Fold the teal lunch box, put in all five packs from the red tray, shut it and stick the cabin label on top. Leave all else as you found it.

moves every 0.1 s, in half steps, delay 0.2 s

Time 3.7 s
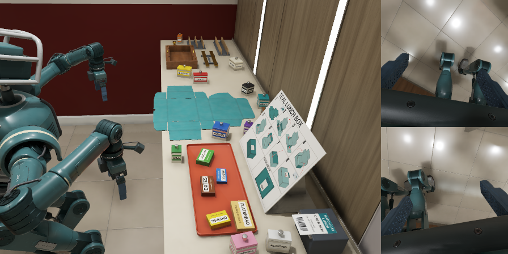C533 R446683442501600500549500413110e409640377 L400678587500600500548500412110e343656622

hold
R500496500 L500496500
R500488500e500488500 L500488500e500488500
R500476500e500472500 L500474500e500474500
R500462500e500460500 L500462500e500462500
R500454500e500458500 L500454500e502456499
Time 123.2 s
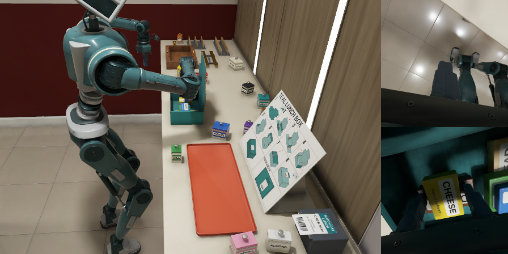C533 R501704623500600500506500400060e503646548 L441679677501600500540500408000e371621701

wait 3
R497444501 L546486498498524495514
R493392495e518450493 L594470495495550487513
R489384471505492498500e528446466 L614464493494560484500
R485404439509480495500 L612466492496558485511
R483434408514470493500 L612464492496558485500
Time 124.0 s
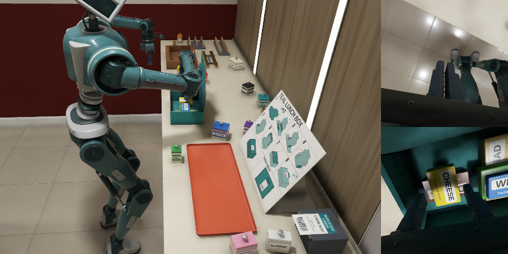C533 R500693623500600500506500400060e505641548 L451676676505600497522496403008e378622703

R484464386517464490497 L610464493496558485507
R484476375517462490500 L610466493496558485500
R482476375517460490496 L608466492494558484507
R482478375517460490500 L608464492494560484500e590494478
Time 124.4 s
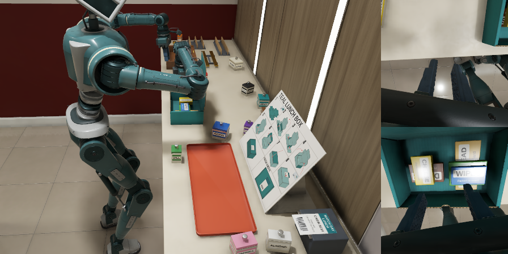C533 R497678605506599511526509404059e511636526 L476668675513599489478492403025e398623703

R482476376517460490500 L608466492496560483506e593490471
R485476378519458491500 L608466492496558483500e595486463
R493476386519456491497e395478324 L603466494496556485507
R516480418520456489500e394476367 L594468495495550487500
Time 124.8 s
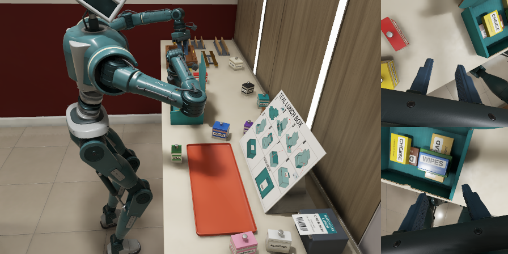C533 R493672578509596527554518418055e506634491 L499661673516596478437493423038e419622698

R541482446521454487500 L589470495497548488500
R563482466523452488500 L571478498498538488500
R580480476526448485500 L536490498
R588478484529444484496 L508500501501504498500
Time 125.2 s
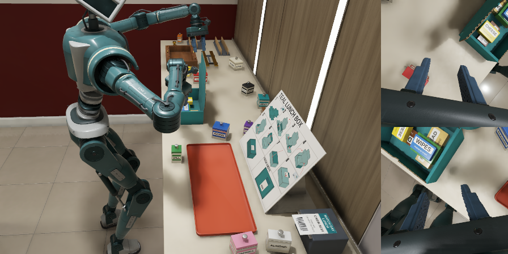C533 R496668559506590544579523443052e484628461 L520654672515593467412497453045e440618686

R589478486529442484500
R591480485529442482500
R590480483528442481500
R591478481528442481497
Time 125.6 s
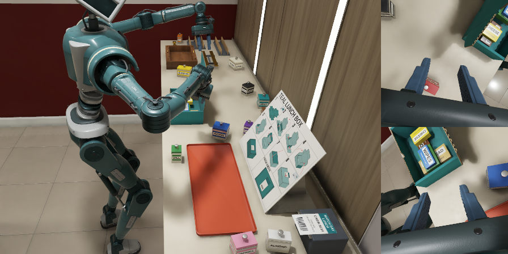C533 R515663555494579561597520484048e479626457 L525652672514593465408500461045e445617681

R590478482528442481500 L499500502
R571482487523454486500
R535492494512476492500
hold
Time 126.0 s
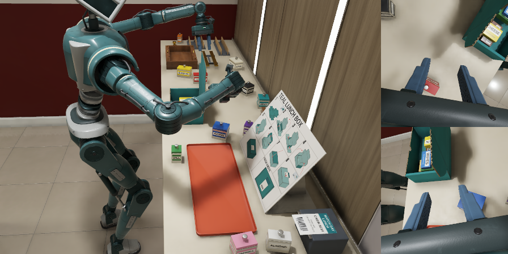C533 R535658551475567570596505529045e489633467 L525653672514593466408500461045e445617681

R498500499
R500500500498500499500
hold
hold
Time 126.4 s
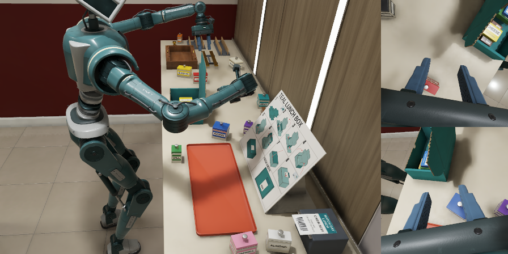C533 R539657550470564571592500539045e493634471 L525652672514593466408500461045e444617682

B499501499
B497505494
B493511487
B489518480
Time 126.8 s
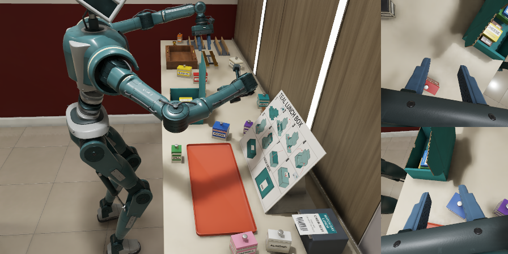C533 R539657550470564570592500539045e493634471 L525653672514593466408500461045e444617682

B486523475
B484527470
B481531465
B480534462
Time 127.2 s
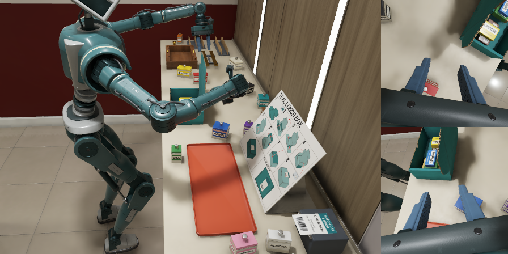C533 R531657547474564572594500534045e481634471 L524652670512593465406500466045e444617684

B479536461
B479536460
B480535461
B481533463
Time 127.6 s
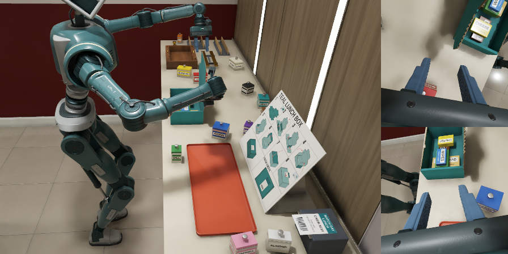C533 R514657543482564575597500523045e456634473 L521652665508593464403500477045e443617688

B482530467
B484526470
B487521476
B491516482
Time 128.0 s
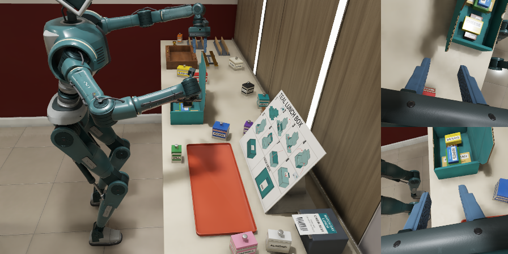C533 R498657540491564576599500512045e431634478 L518653662504593463401500488045e443617693

B494510489
hold
hold
hold
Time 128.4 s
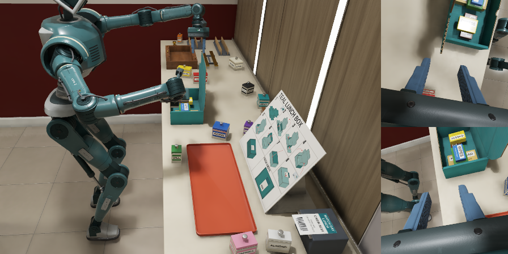C533 R489657540495564576600500506045e419634481 L516653660502593463400500494045e443617696

hold
hold
R545496517
R592494534
